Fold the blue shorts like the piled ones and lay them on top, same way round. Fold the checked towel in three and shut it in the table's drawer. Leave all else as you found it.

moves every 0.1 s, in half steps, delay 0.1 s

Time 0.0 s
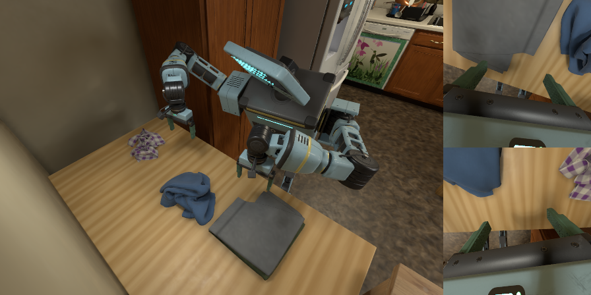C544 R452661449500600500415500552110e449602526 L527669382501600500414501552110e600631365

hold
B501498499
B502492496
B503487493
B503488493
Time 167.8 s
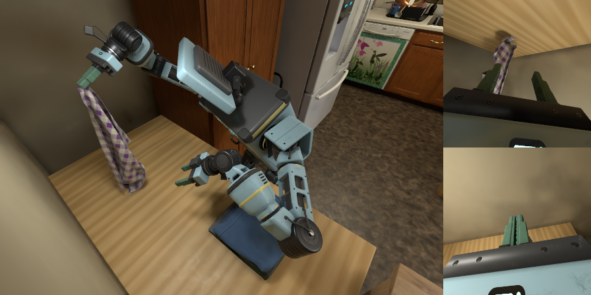C544 R389581412440543432425500566002e418606509 L457661384419557516481500402061e552658324

hold
hold
hold
hold
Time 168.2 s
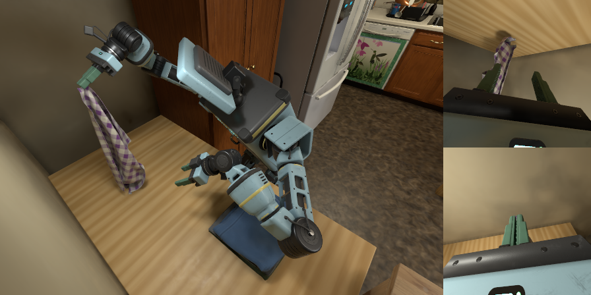C544 R389581412440543432425500566002e418606509 L457661384419557516481500402061e552658324

hold
hold
hold
hold
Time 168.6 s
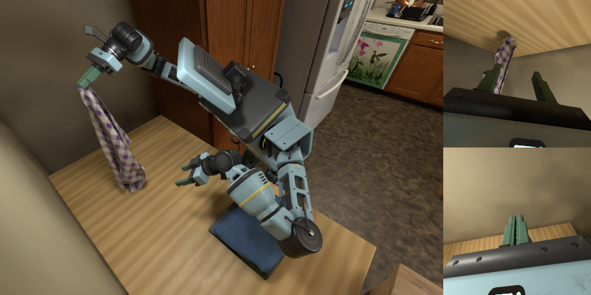C544 R389581412440543432425500566002e418606509 L457661384419557516481500402061e552658324

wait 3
L487496511503504504493
L471490525504506509500
L457484538505508516500
L446480546505510521500
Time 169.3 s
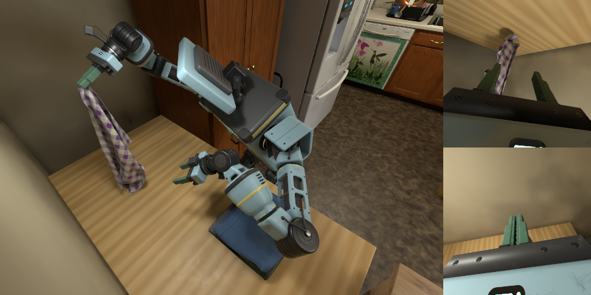C544 R389581412440543432425500566002e418606509 L454660387418554519478501402061e549659325

L443478549507512522500e445520514
L444476550507512522493
L445476548507512522500
L446478546507510522493
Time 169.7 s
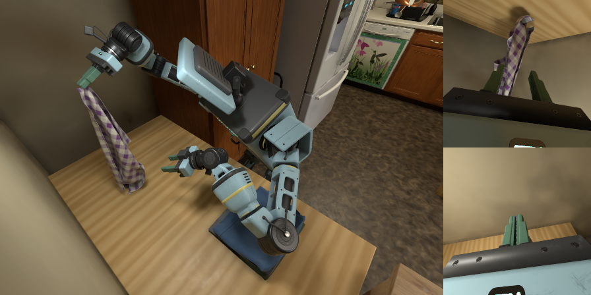C544 R389581412440543432425500566002e418606509 L442655397413540528470501405047e536664328

L457482538505508516500
L470486527505506512500
L485492515
L496498503501500503500
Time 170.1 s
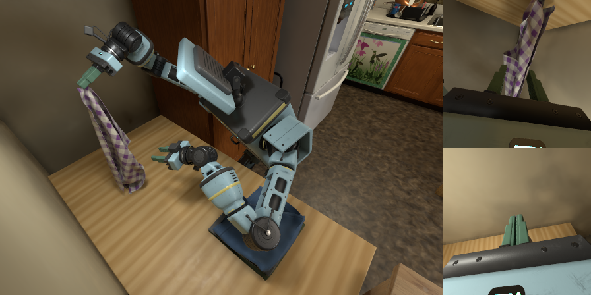C544 R389581412440543432425500566002e418606509 L432651406411528535464500407040e526669333

hold
L500500500500500500497
L500500500500500500497
hold
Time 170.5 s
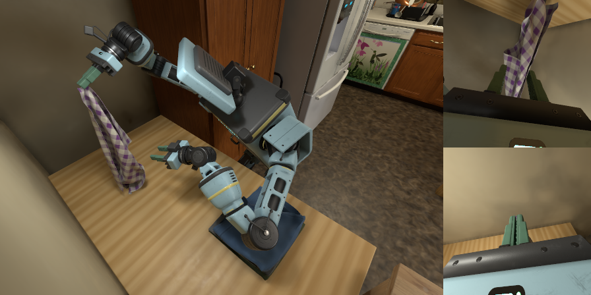C544 R389581412440543432425500566002e418606509 L432651406410526535463500407038e525670333

hold
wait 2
L485506510502512505497
L472512519504524509500e502504501
L467514519504528509500
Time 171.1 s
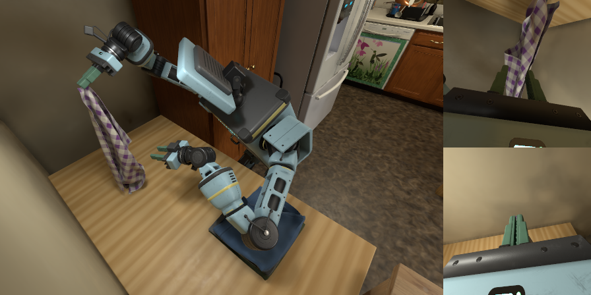C544 R389581412440543432425500566002e418606509 L431651407411525539460500408034e526670334

L468512517504528509500
L469514520506528510500
L472512519506526510500
L482506509503514506500
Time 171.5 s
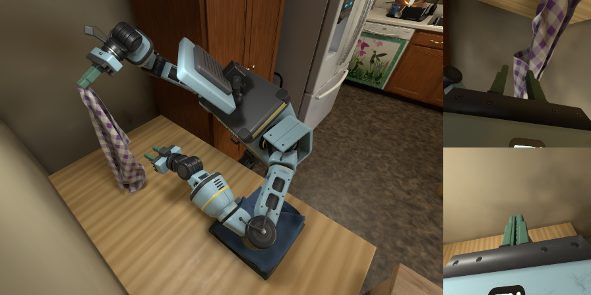C544 R389581412440543432425500566002e418606509 L423655411420517558442500419034e524669334

L493500501501504503500
hold
hold
L494504506
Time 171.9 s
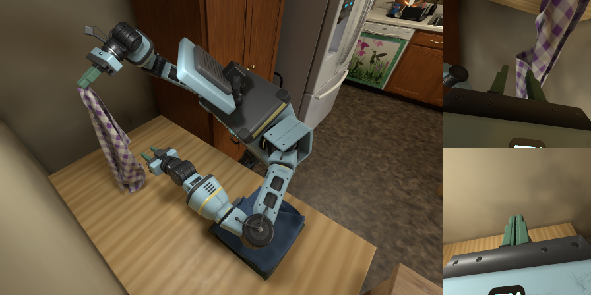C544 R389581412440543432425500566002e418606509 L421655412424514563436499423034e523668334

L486506513
L478508520
L474508523
L474508523e470502518
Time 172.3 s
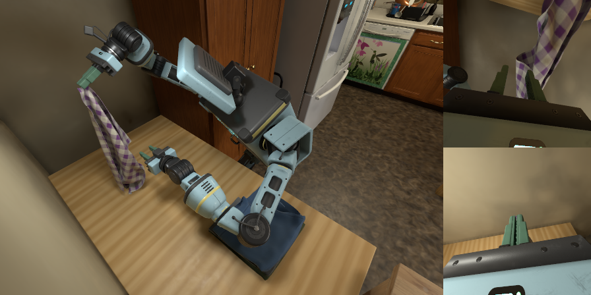C544 R389581412440543432425500566002e418606509 L418656415424514563436499423034e520669336

L473506522501498498500e474500516
L474506520e472504519
L475506521
L475504518
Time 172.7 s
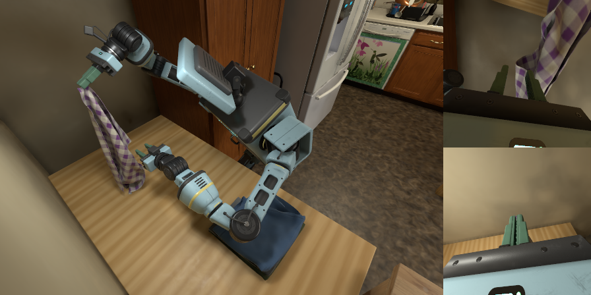C544 R389581412440543432425500566002e418606509 L412658420423514563437500422034e513670340

L474502516
L471502507
L470502498
L471500487
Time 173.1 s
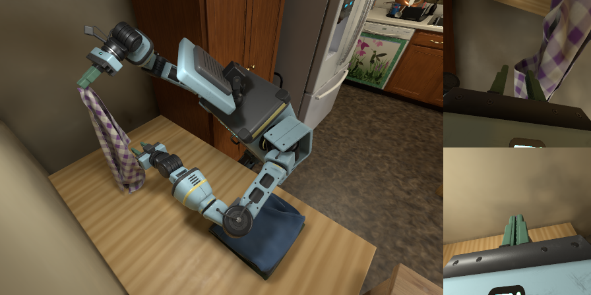C544 R389581412440543432425500566002e418606509 L406659423423514563437500422034e508670344

L477500479
L482500479
L486498484e499488497
L493498492
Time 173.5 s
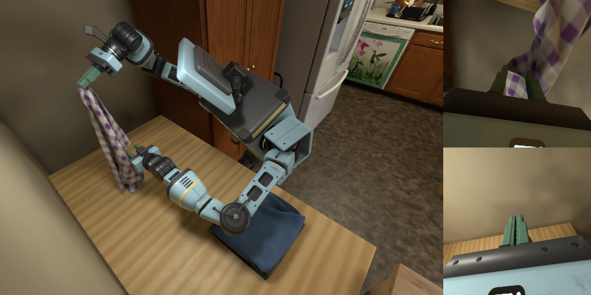C544 R389581412440543432425500566002e418606509 L401659419423514562437500422034e506668345

hold
hold
L500500500
hold
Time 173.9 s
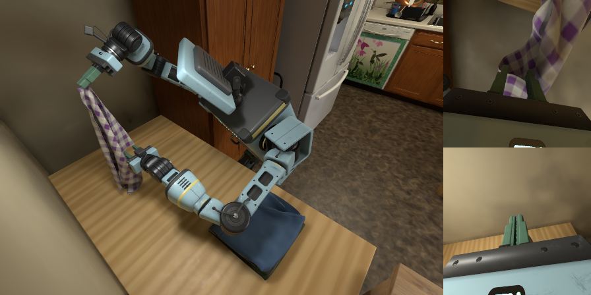C544 R389581412440543432425500566002e418606509 L400659418423514562437500422034e506666344

hold
hold
hold
hold
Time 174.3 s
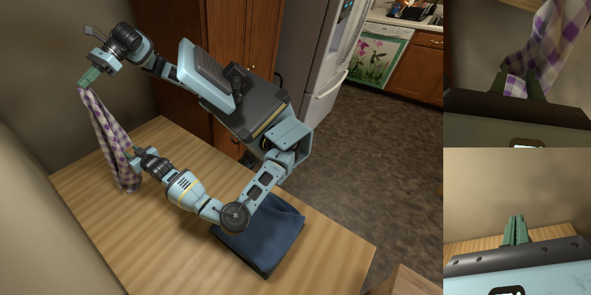C544 R389581412440543432425500566002e418606509 L400659418423514562437500422034e506666344

hold
hold
hold
hold
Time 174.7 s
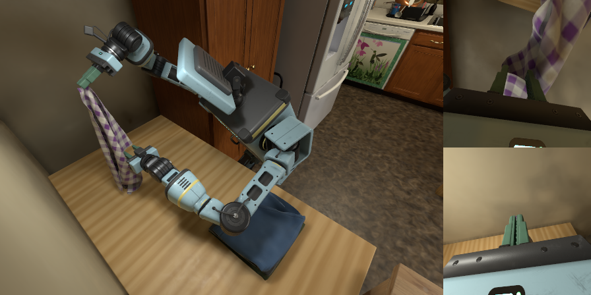C544 R389581412440543432425500566002e418606509 L400659418423514562437500422034e506666344

hold
hold
hold
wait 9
Le499486497
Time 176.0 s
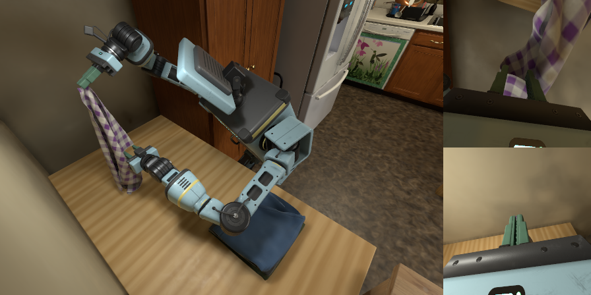C544 R389581412440543432425500566002e418606509 L400659418423514562437500422034e506666344

L499502502e501458489
Le499440488
L500500500e501436489
L502500501500502500500e498438495
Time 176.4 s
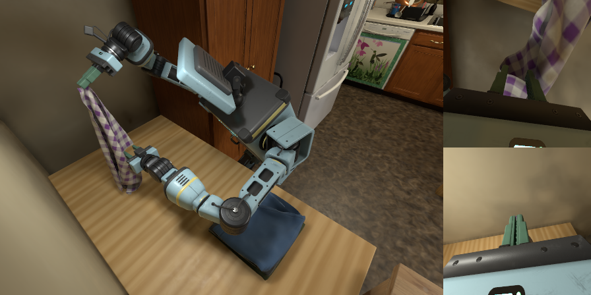C544 R389581412440543432425500566002e418606509 L400659418423514562437500422034e506659343

L502500501e499444497
Le500452500
L500500500
hold
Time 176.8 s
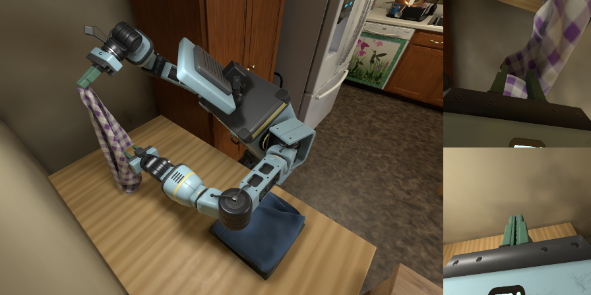C544 R389581412440543432425500566002e418606509 L400658418424514563436500423034e506647342

Le499482502
hold
hold
hold
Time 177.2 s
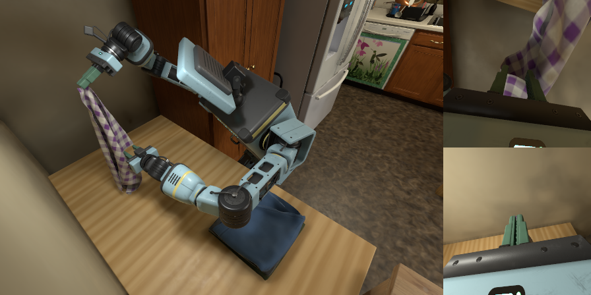C544 R389581412440543432425500566002e418606509 L400659418424514563436500423034e506644342

hold
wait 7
L503498499506502497507
L504496497515504492500e502534496
L506496494522504489500
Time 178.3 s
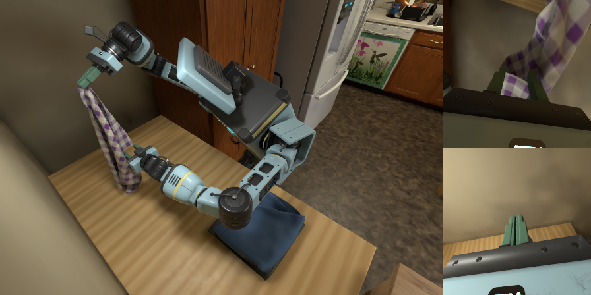C544 R389581412440543432425500566002e418606509 L400659418424513564436504424041e506645342

L506492492526506489500e509564496
L507492490529508488500e506574501
L507494490528508485500e507566504
L509492491528508485500e506554506
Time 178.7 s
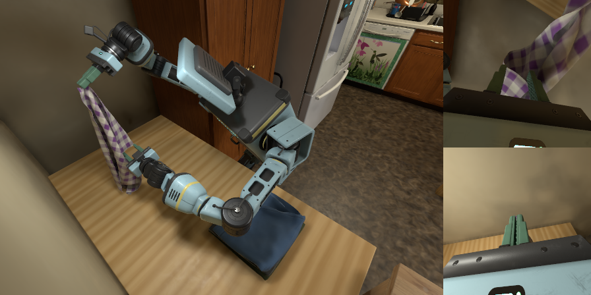C544 R389581412440543432425500566002e418606509 L402657416429507570433525430041e508657341

L509492491530508486500e509548505
L509494491530506486500
L506494492530508486500
L505492491529508488500
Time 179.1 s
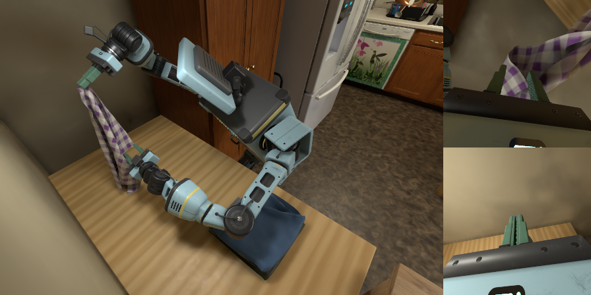C544 R389581412440543432425500566002e418606509 L404656415433498574434547441041e509668342

L506494494527508487500
L505496496522506489500
L503496495515504492500
L502498496509502496500
